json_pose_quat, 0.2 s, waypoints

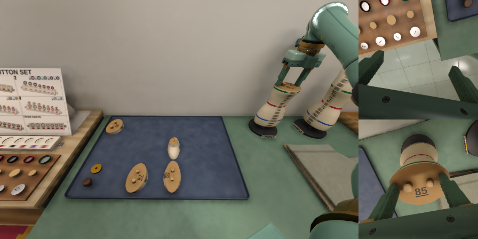R 463 -655 265, 0 1 -100, -42 -91 -1, 68. L 518 386 261, 0 0 -100, -78 -62 0, 110. Base. Camera 168 -33 522, 69 -29 -67, -39 -92 0
{"right": {"position": [0.463, -0.655, 0.265], "rotation": [0.005, -0.977, 0.215, 0.000], "gripper": 0.068}, "left": {"position": [0.518, 0.386, 0.261], "rotation": [0.001, 0.900, -0.435, -0.002], "gripper": 0.110}, "base": [0.000, 0.000, 0.000]}

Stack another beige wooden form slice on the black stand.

{"right": {"position": [0.463, -0.655, 0.267], "rotation": [0.005, -0.977, 0.215, -0.002]}, "left": {"position": [0.517, 0.387, 0.261], "rotation": [0.000, 0.903, -0.430, 0.000]}, "base": [0.000, 0.000, -0.001]}
